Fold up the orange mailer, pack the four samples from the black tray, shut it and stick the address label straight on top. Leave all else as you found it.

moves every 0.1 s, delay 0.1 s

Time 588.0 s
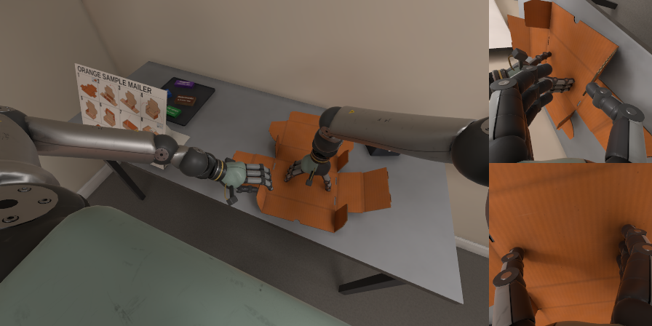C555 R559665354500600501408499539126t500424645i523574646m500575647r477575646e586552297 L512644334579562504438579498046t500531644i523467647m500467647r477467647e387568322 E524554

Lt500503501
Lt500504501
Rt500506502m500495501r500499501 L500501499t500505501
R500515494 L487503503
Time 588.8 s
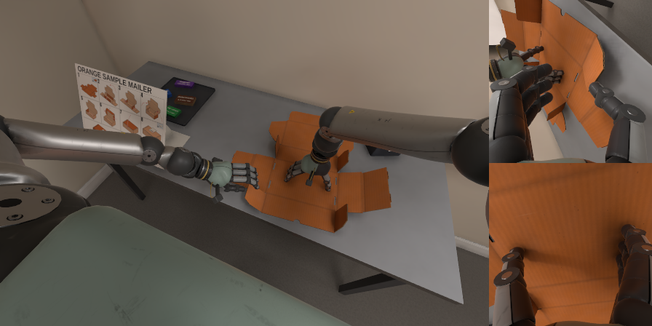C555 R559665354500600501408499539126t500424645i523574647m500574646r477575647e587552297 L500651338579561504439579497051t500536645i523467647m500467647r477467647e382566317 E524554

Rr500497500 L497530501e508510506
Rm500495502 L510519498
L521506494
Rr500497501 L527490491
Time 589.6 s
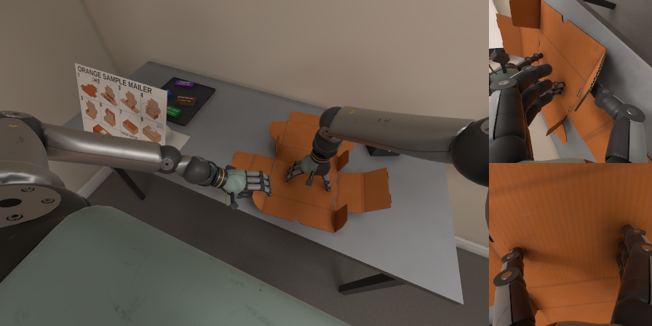C555 R559665354500600501408499539126t500424645i523574647m500574646r477575646e586552296 L517651333579561504439579498050t500535645i523467647m500467647r477467647e392574324 E524554

L542502487t500499499
Rt500507503m500495503r500496502 L536511489e531520514
L528517491
L517513495t500499500
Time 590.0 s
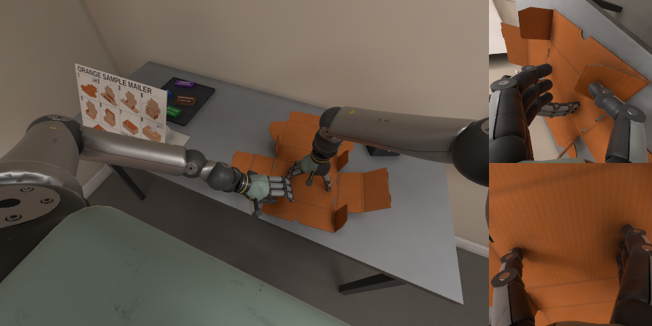C555 R559665354500600501408499539126t500424644i523574647m500574647r477575647e586552296 L532655328579561504439579498049t500534645i523467647m500467647r477467647e404582330 E524554

L506505498
L497484501
Rt500508503 L492463502
Rr500496501 L488456499500502500500t500501500
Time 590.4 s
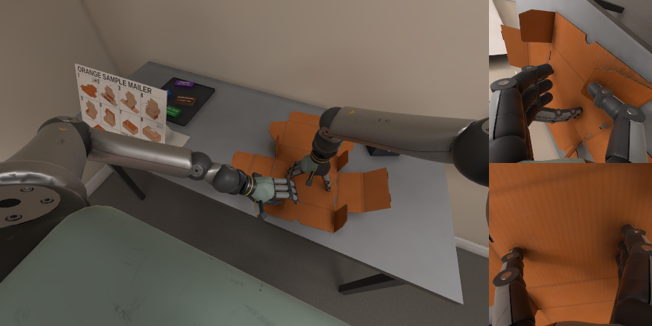C555 R559665354500600501408499539126t500424645i523574647m500574647r477575647e586552296 L531648328579561504439579498049t500534645i523467647m500467647r477467647e402580330 E524554

Rm500495501 L487463493500505500500
L484475487500510499500
Rm500494501 L482492480499515499500
Rr500495502 L482500478499516498500
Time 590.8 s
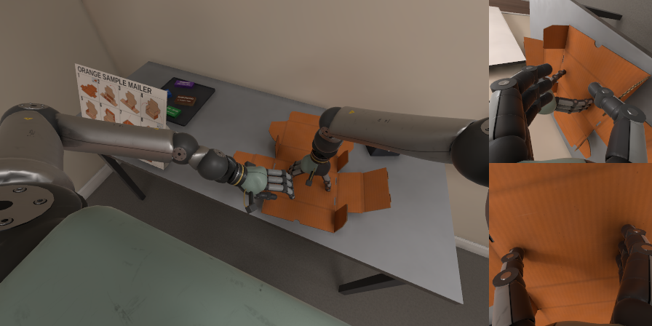C555 R559665354500600501408499539126t500424645i523574647m500574646r477574646e586552297 L524637323579560492440580506049t500534645i523467647m500467647r477467647e394572328 E524554

L483502479500515498500
Rm500495502 L488502484500512499500
L495501491500506500500
Rt500509504 L499500497500502500500
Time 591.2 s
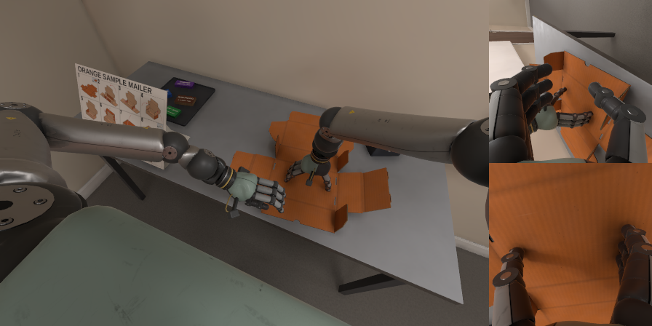C555 R559665354500600501408499539126t500424645i523574647m500574646r477574646e586552296 L519638316579559480443581515049t500534645i523467647m500467647r477467647e391570326 E524554

L500500499
hold
hold
L502516501e504504503
L503531501e509511504
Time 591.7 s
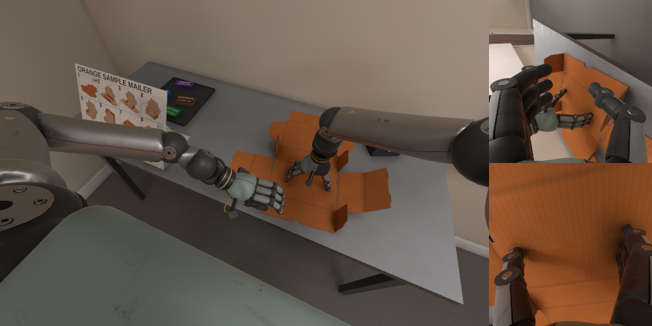C555 R559665354500600501408499539126t500424645i523574647m500574646r477574646e586552297 L518638315578559479444581516049t500534645i523467647m500467647r477467647e391570325 E524554

Rm500495502 L503536502
Ri500499500 L503533503
Rm500495503 L504521507
Rr500494503 L505506513
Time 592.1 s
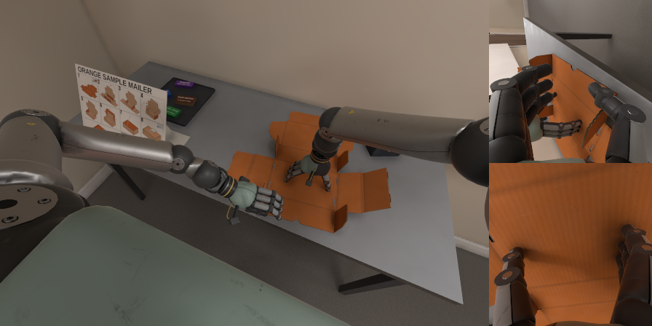C555 R559665354500600501408499539126t500424645i523574646m500574646r477574646e586552296 L519653316578558479444581516049t500534645i523467647m500467647r477467647e396577327 E524554

Rt500509503 L505494516
L505488516
Rm500495502r500494502 L506483518
L507480522
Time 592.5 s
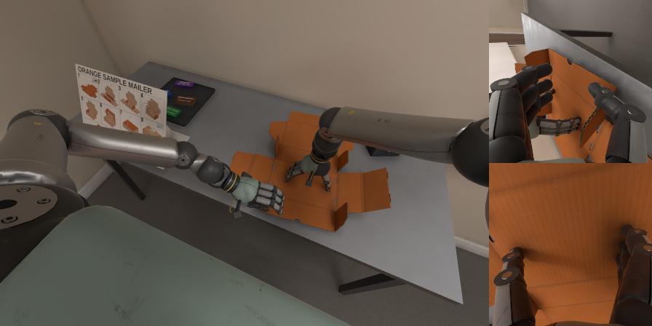C555 R559665354500600502408499539126t500424645i523574646m500574647r477575647e586552297 L521652321578558479444581515049t500534645i523467647m500467647r477467647e397576328 E524554

L508481525t500501501
Rr500494502 L508484527
Ri500500501 L508489528
L509492528
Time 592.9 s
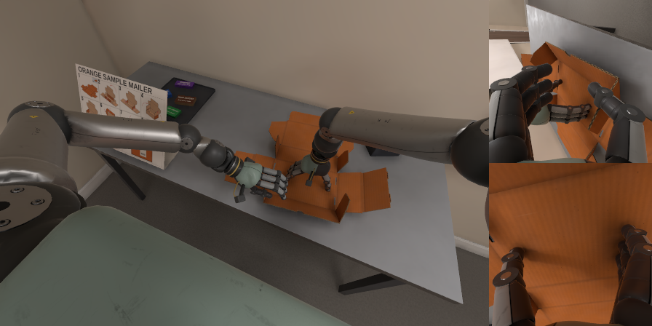C555 R559665354500600502408499539126t500424645i523574646m500574647r477574647e586552297 L524644330578559479443581515049t500534645i523467647m500467647r477467647e399573331 E524554

L510496529t500503500e513495511
Rm500495501 L509501529500500500500e515498511
L509505529
L508508526t500504500
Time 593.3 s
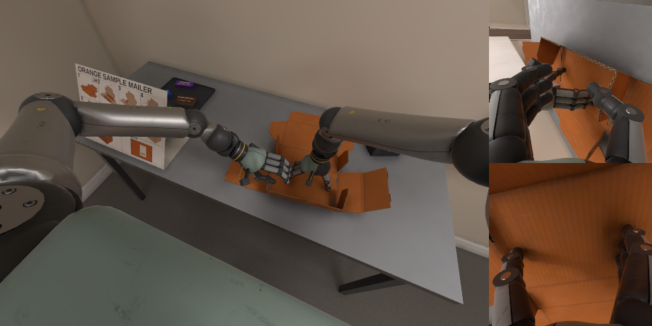C555 R559665354500600501408499539126t500424645i523574647m500574647r477574647e586552297 L527641342578559479443581515048t500533645i523467647m500467647r477467647e404571335 E524554

Ri500499500 L505506515
Rt500509504r500493502 L502500506t500506501i500499500m500499500r500499500
L501482505t500510501i500496500m500496500r500496500
Rm500495502 L502464508t500515500i500492500m500492500r500492500
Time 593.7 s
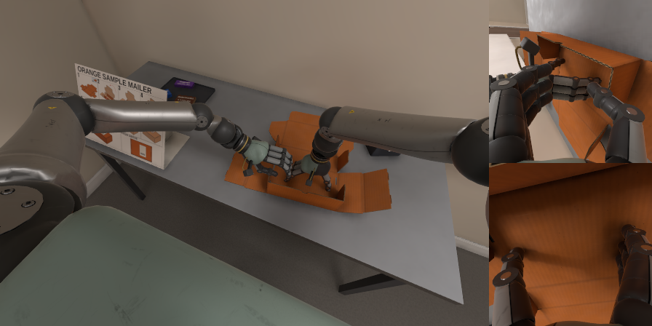C555 R559665354500600501408499539126t500424645i523574647m500574646r477574646e586552296 L529642349578559479443581515050t500534645i523467647m500467647r477467647e407571337 E524554

L501466511494497500500t500515499i500490500m500490500r500490500
L499482512488494500500t500511499i500489500m500489500r500489500
L498492514485493500500t500505500i500492500m500492500r500492500
L498495515484492500500m500495500r500495500
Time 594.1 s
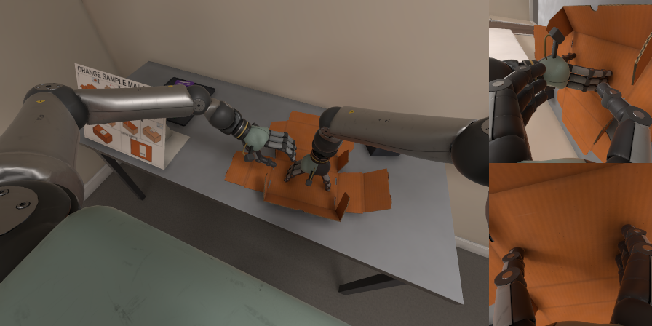C555 R559665354500600501408499539126t500424645i523574646m500574646r477574646e586552296 L529631353579557478443582506073t500548645i523457647m500457647r477457647e406568337 E524554

Rt500510503 L497497516484492501500
Rm500496502 L497497517484492501500
L497498517484493500500
Ri500499501r500494503 L497498517484492500500e506501503
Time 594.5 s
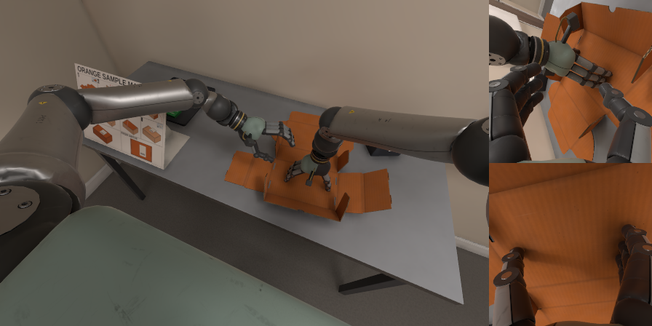C555 R559665353500600501408499539126t500424645i523574646m500574646r477574646e586552296 L527629361582551474443578475080t500550645i523453647m500453647r477453647e408569337 E524554

Rt500510504 L497498518484492501500
L497498518484492501500
Rm500495502 L498498517484492500500
L499499515484492500500
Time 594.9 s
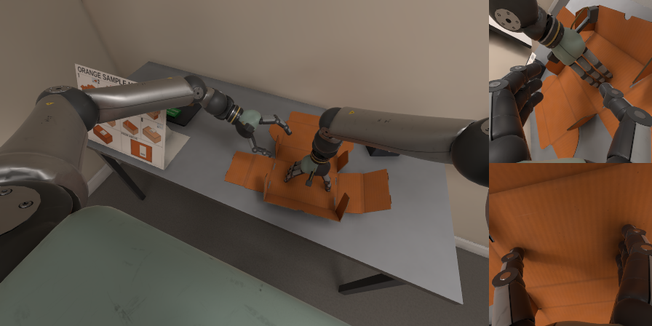C555 R559665353500600501408499539126t500424645i523574647m500574647r477574647e586552296 L526628368584546472446570453080t500550645i523453647m500453647r477453647e410570338 E524554

Rr500493502 L501499514484492501500
Ri500498501 L502499514484492501500
L504500513484492501500
L505501512484492501500
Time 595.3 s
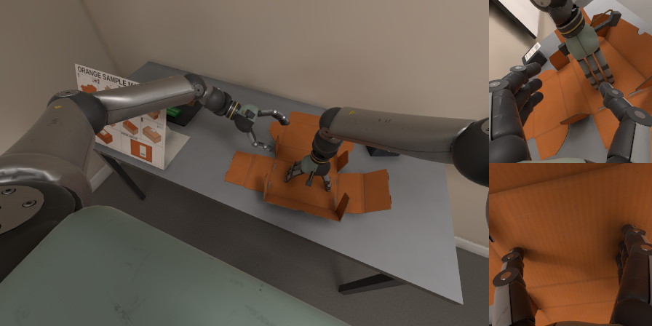C555 R559665353500600501408499539126t500424645i523574647m500574647r477574647e586552296 L526627375587540472453556432080t500550645i523453647m500453647r477453647e413573339 E524554

Rm500495502 L506500511485491501500
Rt500510504i500498500 L508501510485491502500
L510501510484491503500
L513501509485491503500
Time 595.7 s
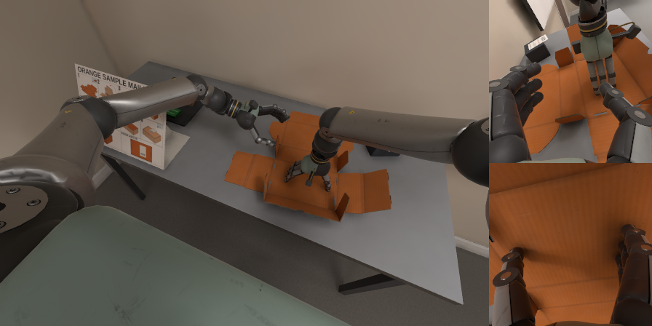C555 R559665353500600501408499539126t500424645i523574646m500574647r477574647e586552296 L529628380590536475463534413080t500550645i523453647m500453647r477453647e418577339 E524554

L514503507485491503500
L515503506485491502500
L515502507485491502500
Ri500499501 L516503508485491503500
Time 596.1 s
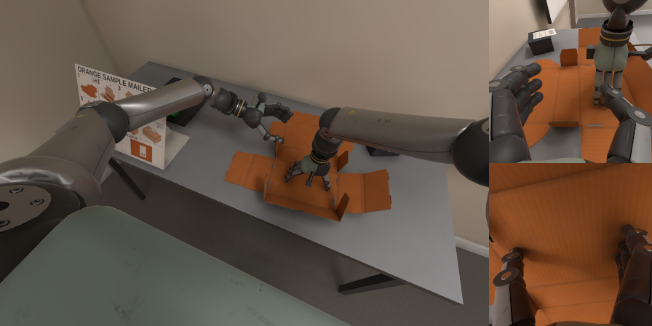C555 R559665353500600502408499539126t500424645i523574646m500574647r477574647e586552296 L534628383592534479473514405080t500550645i523453647m500453647r477453647e421580339 E524554

L517503509485491503500
L517505509485491503500
Rt500511504r500494502 L515507508485492502500
L513511507487493502500
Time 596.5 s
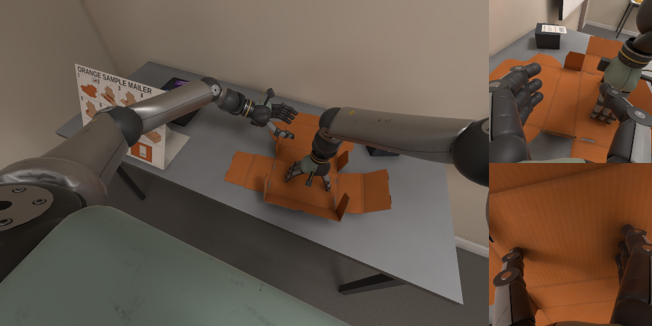C555 R558665353500600501408499539126t500424645i523574646m500574647r477574647e586552296 L541630387593534483486490402080t500550645i523453647m500453647r477453647e428584340 E524554

Ri500498501 L509524505492495501500
Rr500494503 L505537502497498499500
L502544500499499498500e522512498
L500540498500500498500t500498500i500501500m500501500r500501500e520511497
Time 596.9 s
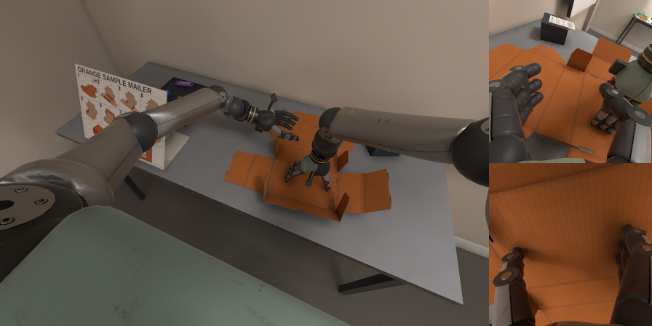C555 R558665353500600501408499539126t500424645i523574646m500574647r477574646e586552296 L544640389593533485492477403080t500550645i523453647m500453647r477453647e436588339 E524554

L497524490t500496500e502511494
Rr500494502 L495507481t500492500i500503500m500503500r500504500e481511491
L493491480500500498500t500499500i500500499m500501500r500501500e473507491
L492485480499502496500t500496500i500502500m500503500r500504500
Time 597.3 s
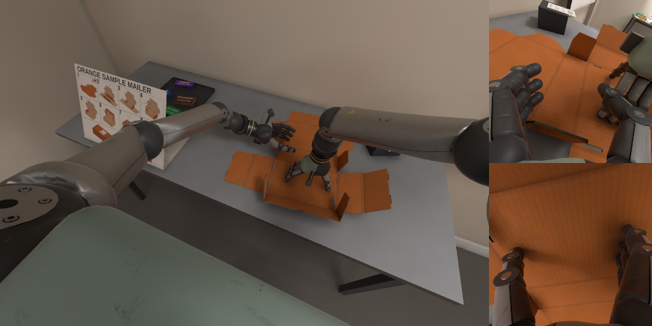C555 R558665353500600501408499539126t500424645i523574646m500574647r477574647e586551296 L543650385594531485492477403075t500547645i523454647m500454647r477453647e436593337 E524554

L491486478498504495500t500502500i500499500m500499500r500503500
L490488477497504493500t500502500m500499500r500505501
L489490476497505492500m500499500r500506501
L488493474497505491500r500507501
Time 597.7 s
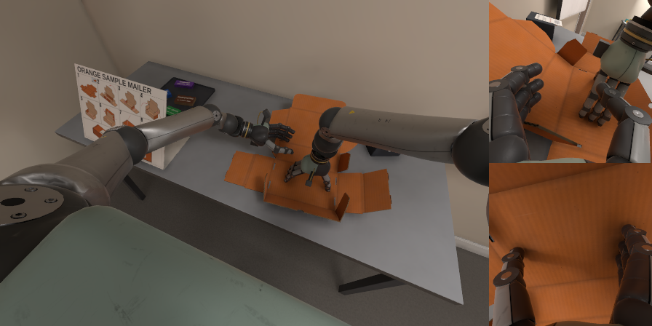C555 R558665353500600501408499539126t500424645i523574646m500574647r477574647e586552296 L539643378595523481486478404074t500546645i523454647m500454647r477450646e427594334 E524554

L488497473496505491500r500508501
L489501473495505492500r500508501
L490505473495503495500r500508501
L492509474496502497500r500507501
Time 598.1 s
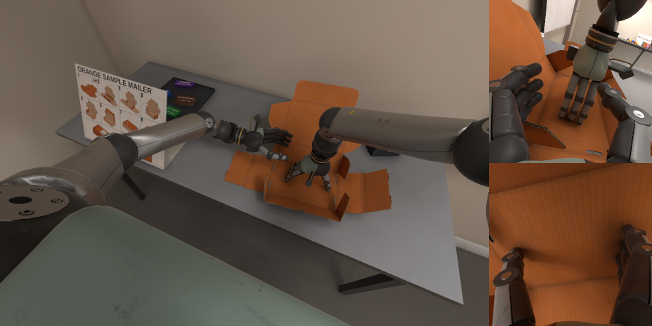C555 R559665353500600501408499539126t500424645i523574646m500574647r477574647e586552296 L535640368596510473475479405075t500547645i523454647m500454647r477452647e421596330 E524554

Ri500497502 L495513478r500505500
L497514483
Rr500494502 L499512489r500499500
L500509495r500496500
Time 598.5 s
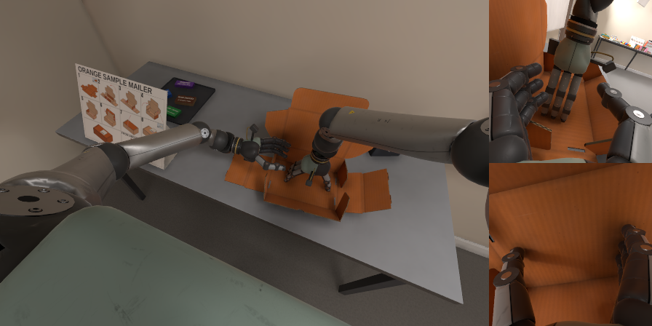C555 R559665354500600501408499539126t500424645i523574647m500574647r477574647e586552297 L532642359595507471473479406075t500547645i523454647m500454647r477462647e416599326 E524554

Ri500497501 Lr500493500
Lr500492499
Lr500490499
Ri500497501 L500507500r500490499
R500512495t500507503m500495501r500495501 Lt500499500i500501500m500501500r500495499
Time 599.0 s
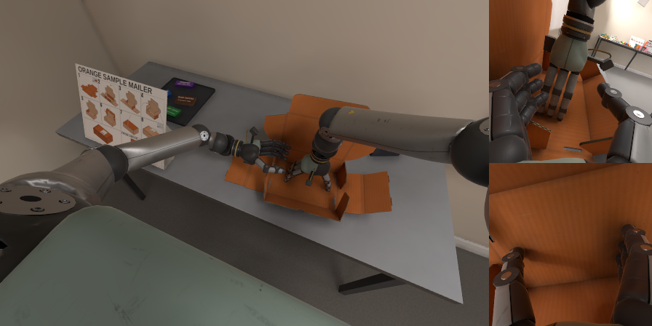C555 R559665354500600501408499539126t500424645i523574647m500574647r477574647e586552297 L532642358595507471473479406076t500547645i523454647m500454647r477460647e416600326 E524554

R505500495499497500500t500507501i500494500m500494500r500494500 L500509500t500498500r500498500
R510486495499494500500t500509500i500491500m500491500r500491500 L500510499497501501500t500492500i500504500m500504500r500501500
R511472492501496504500t500510500i500489500m500490500r500491500 L500511498497502501500t500484498i500508499m500508499r500503499
R507463486504500509500t500508499i500490500m500491500r500491500e540471480 L499510497498501500500t500499500i500502500m500502500r500492500
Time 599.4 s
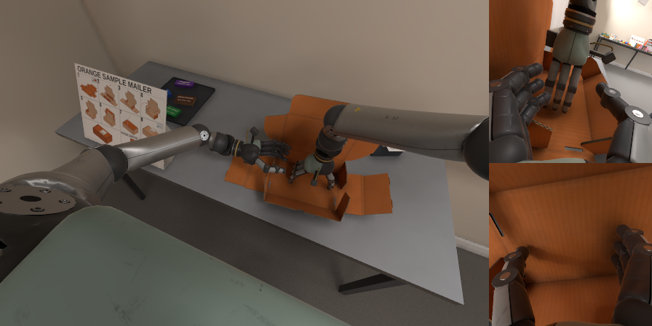C555 R561661352499600501406499534116t500432646i523566647m500566647r477566647e588549295 L532642357595508471473480406069t500543645i523456647m500456647r477465647e415600325 E524554

R502463476506504513500t500507499i500490500m500490500r500490500e554476468 L499510497498501500500t500504500r500488500
R497464470507508517500t500507500i500490500m500490500r500489500e561486457 L499510497498501499500r500485500
R491470470508508519500t500506500i500490500m500489500r500489500e557497453 L499510498498501499500r500486499
R487476474509507520500t500507500i500489500m500489500r500489500e548504453 L499510499498500500500r500486499
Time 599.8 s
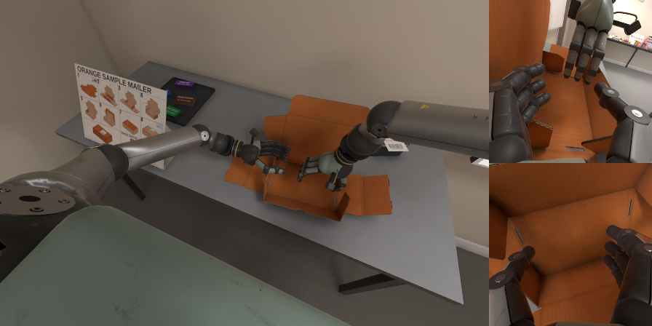C555 R560645342479597512412476540096t500440646i523554647m500554647r477554647e610540282 L532643357595507470471483406068t500543645i523458647m500458647r477463647e416599325 E524554

R483483476509506520500t500507500i500489500m500489500r500489500e541513454 L498510499498500500500r500486499
R480488477510505519500t500508500i500489500m500489500r500489500 L498511500499500500500
R478491478511505519500t500509500i500489500m500489500r500489500 L498511500499501500500r500487498
R477492477511505520500t500510500i500489500m500488500r500488500 L498511500498501500500
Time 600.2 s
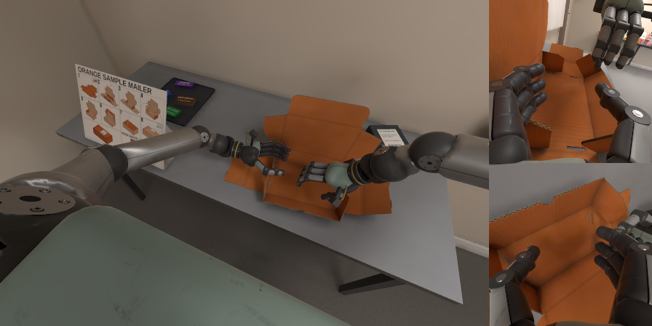C555 R552638332455585528426447541075t500448646i523541647m500541647r477541647e628544263 L532644357595508470472487405069t500544645i523457647m500458647r477459647e415599325 E524554

R478494478511505520500t500510500i500489500m500488500r500488500 L498511500498500499500r500488498
R478497477511505520500t500510500i500488500m500488500r500488500 L498511500498500499500
R477501478511504517500t500509499i500494499m500494499r500495499e508529468 L498511501498501500500
R475508480509503514500t500510499i500494499m500495499r500495499e502528480 L498511501497501500500
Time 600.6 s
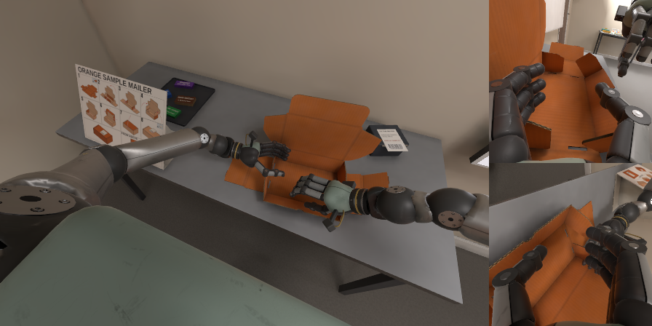C555 R541635323436563545448422535050t500459646i523528647m500527647r477527647e637557244 L532644356595508470471491405069t500544645i523457647m500458647r477456646e415600325 E524554

R471520484505502508500t500511500m500497500r500497500e495530497 Lr500491499
R471531488t500512500i500497500e490530510
R483534499500500501500t500506499i500497500m500497500r500497500e489524514 Lr500492499
R498531510t500518494i500489497m500490497r500490497
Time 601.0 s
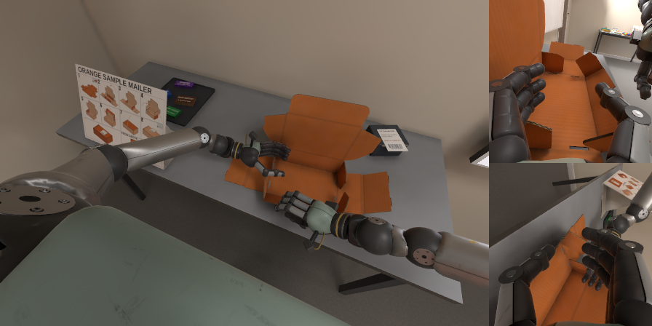C555 R530644316432553550456415531035t500471645i523524646m500523647r477523647e635569242 L532644356595508470471492405069t500544645i523457647m500458647r477455646e415599326 E524554

R506521518t500502500i500500501m500500499r500499500 Lr500493500
R508508521t500504500i500499500m500499500r500499500
R508495520t500497502i500505501m500505501r500505501 Lr500494500
R507487518t500498501m500503501
